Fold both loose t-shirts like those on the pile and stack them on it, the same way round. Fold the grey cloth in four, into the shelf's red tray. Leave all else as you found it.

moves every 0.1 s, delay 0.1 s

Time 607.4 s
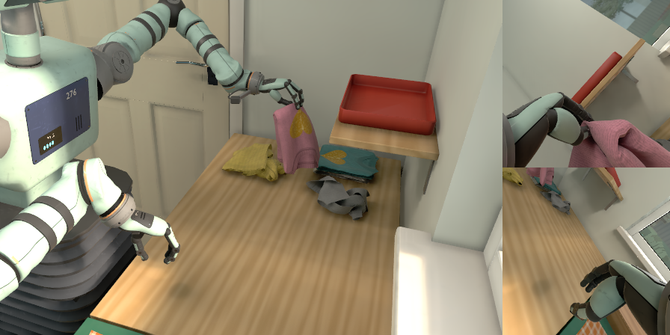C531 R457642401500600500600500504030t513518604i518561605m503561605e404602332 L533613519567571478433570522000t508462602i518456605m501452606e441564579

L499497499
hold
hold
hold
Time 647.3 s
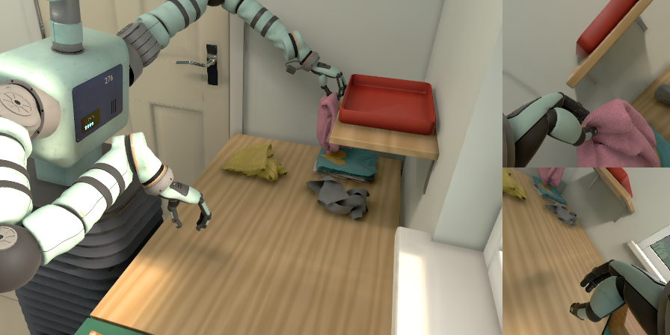C531 R470642426500600500600500505030t513518604i518561605m503561605e417602356 L567619552529595490409531529004t514467603i518450605m503450605e472549586

L489495490501503501500
L480492481502506502500
L477491478501506503500e492501508
L476492477501506503500e493505509
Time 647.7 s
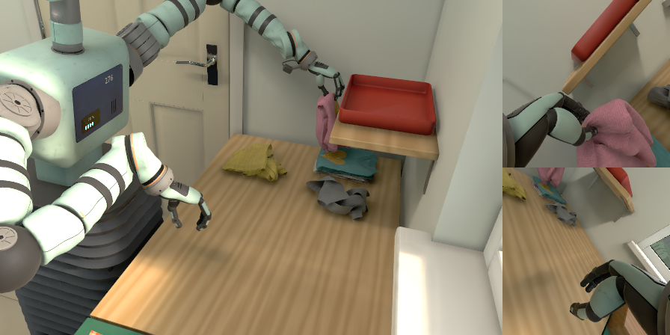C531 R470642426500600500600500505030t513518604i518561605m503561605e417602356 L563617548527596491410529533004t514467603i518450605m503450605e470549587

L476492476501507503500e494506508
L477491477501507504500e495505506
L477492477501507504500e497505505
L478492478501508503500e498505504
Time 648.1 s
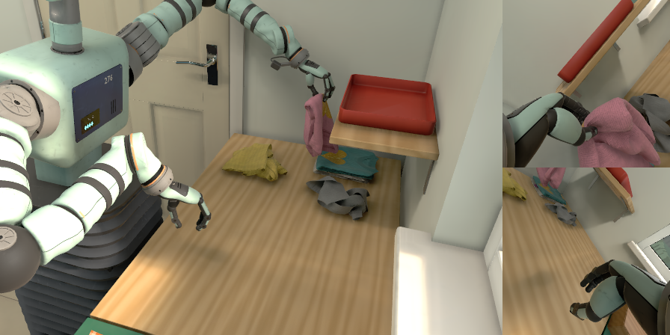C531 R470642426500600500600500505030t513518604i518561605m503561605e417602356 L553614538521597490413524542004t514467603i518450605m503450605e466551591

L482494482501510502500e500504502
L486498486501511501500e502505501
L489499488501512501500
L489499488501512501500
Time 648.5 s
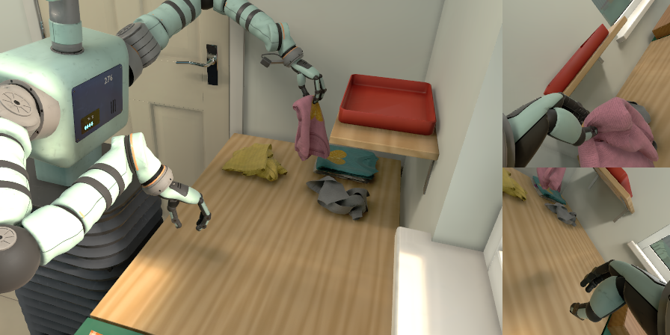C531 R470642426500600500600500505030t513518604i518561605m503561605e417602356 L545613530517598489419520555004t514467603i518450605m503450605e465553593

L489499488501512501500
L488499488500513501500
L488499488500513501500
L488499489501512501500
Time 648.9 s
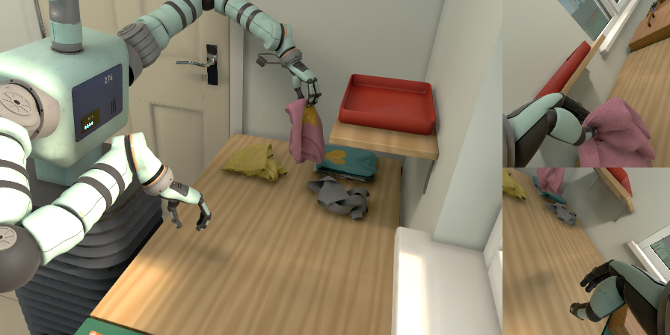C531 R470642426500600500600500505030t513518604i518561605m503561605e417602356 L541613525513598488431518570004t514467603i518450605m503450605e466554593

L489499489501512501500
L489499488501512501500
L488499488501512501500
L488499488501512501500
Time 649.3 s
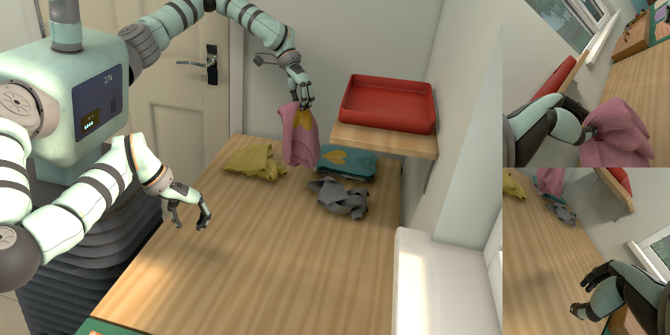C531 R470642426500600500600500505030t513518604i518561605m503561605e417602356 L536613519509599487445516582004t514467603i518450605m503450605e468555592

L489499488501512501500
L489499488501512501500
L491501489501513500500
L493504489500513500500
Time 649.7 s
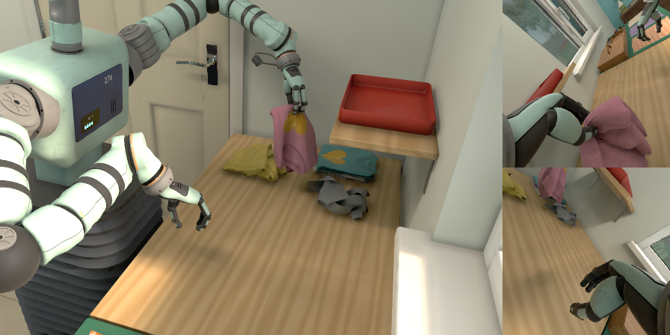C531 R470642426500600500600500505030t513518604i518561605m503561605e417602356 L531614514505599488461514591004t514467603i518451605m503450605e470555590

L495505490500513500500
L495505490501513500500
L495504490501512500500
L494504489501512500500
